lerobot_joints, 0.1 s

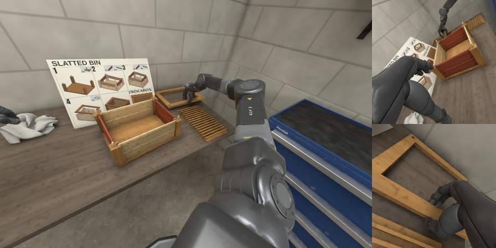R joints -50 106 36 52 119 -37 -10, 513 -726 34, 3 -1 -100, 92 -39 4, 24, tips 16 30 123, 24 69 125, 6 70 125, -10 42 56, -22 42 51. L joints 88 21 -45 69 105 -82 -44, 578 21 213, 1 -35 -94, -2 94 -35, 96, tips 15 12 123, 21 -106 124, 4 -106 125, -13 -107 122, -28 -104 102. Torso joints 185. Base. Head -54 36. Camera 126 -75 475, 37 -66 -65, -80 -58 13
{"right_j1.pos": -50.5, "right_j2.pos": 106.1, "right_j3.pos": 35.8, "right_j4.pos": 51.6, "right_j5.pos": 118.7, "right_j6.pos": -37.1, "right_j7.pos": -10.0, "right_grip.pos": 25, "right_thumb_x.pos": 15.8, "right_thumb_y.pos": 30.0, "right_thumb_z.pos": 123.0, "right_index_x.pos": 23.9, "right_index_y.pos": 68.8, "right_index_z.pos": 125.4, "right_middle_x.pos": 6.4, "right_middle_y.pos": 69.6, "right_middle_z.pos": 125.1, "right_ring_x.pos": -10.4, "right_ring_y.pos": 42.4, "right_ring_z.pos": 55.7, "right_little_x.pos": -22.2, "right_little_y.pos": 41.8, "right_little_z.pos": 50.7, "left_j1.pos": 87.7, "left_j2.pos": 21.0, "left_j3.pos": -45.3, "left_j4.pos": 69.0, "left_j5.pos": 105.0, "left_j6.pos": -81.6, "left_j7.pos": -43.6, "left_grip.pos": 100, "left_thumb_x.pos": 15.1, "left_thumb_y.pos": 12.0, "left_thumb_z.pos": 123.1, "left_index_x.pos": 21.1, "left_index_y.pos": -105.7, "left_index_z.pos": 124.2, "left_middle_x.pos": 4.0, "left_middle_y.pos": -106.2, "left_middle_z.pos": 125.3, "left_ring_x.pos": -12.5, "left_ring_y.pos": -106.9, "left_ring_z.pos": 121.6, "left_little_x.pos": -28.1, "left_little_y.pos": -104.4, "left_little_z.pos": 102.2, "t1.pos": 184.6, "forward.pos": 0.0, "left.pos": 0.0, "turn_left.pos": 0.0, "pan.pos": -54.5, "tilt.pos": 35.5}

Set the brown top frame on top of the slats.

{"right_j1.pos": -46.3, "right_j2.pos": 104.6, "right_j3.pos": 34.0, "right_j4.pos": 54.4, "right_j5.pos": 114.2, "right_j6.pos": -36.4, "right_j7.pos": -6.6, "right_grip.pos": 10, "right_thumb_x.pos": 18.3, "right_thumb_y.pos": 54.7, "right_thumb_z.pos": 113.9, "right_index_x.pos": 21.9, "right_index_y.pos": 53.7, "right_index_z.pos": 120.4, "right_middle_x.pos": 5.7, "right_middle_y.pos": 54.9, "right_middle_z.pos": 119.1, "right_ring_x.pos": -10.7, "right_ring_y.pos": 42.6, "right_ring_z.pos": 55.6, "right_little_x.pos": -21.6, "right_little_y.pos": 41.9, "right_little_z.pos": 51.4, "left_j1.pos": 87.7, "left_j2.pos": 21.1, "left_j3.pos": -45.3, "left_j4.pos": 69.0, "left_j5.pos": 105.0, "left_j6.pos": -81.6, "left_j7.pos": -43.6, "left_grip.pos": 100, "left_thumb_x.pos": 15.1, "left_thumb_y.pos": 12.0, "left_thumb_z.pos": 123.1, "left_index_x.pos": 21.1, "left_index_y.pos": -105.7, "left_index_z.pos": 124.2, "left_middle_x.pos": 4.0, "left_middle_y.pos": -106.2, "left_middle_z.pos": 125.3, "left_ring_x.pos": -12.5, "left_ring_y.pos": -106.9, "left_ring_z.pos": 121.6, "left_little_x.pos": -28.1, "left_little_y.pos": -104.4, "left_little_z.pos": 102.2, "t1.pos": 184.7, "forward.pos": 0.2, "left.pos": 0.2, "turn_left.pos": 0.0, "pan.pos": -54.4, "tilt.pos": 35.5}
